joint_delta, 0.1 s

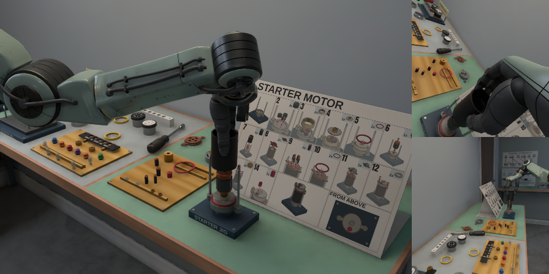R joints 4 47 61 50 -107 -81, 711 110 206, -1 18 -98, -4 98 18, 48, tips 20 19 149, 31 86 150, 7 87 150, -13 51 68. Torso joints 733. Base. Camera 764 -689 580, -10 90 -42, 99 11 -1

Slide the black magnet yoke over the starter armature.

R500495499496505493486t502527495i498487497m500488497r500499500 B500500500
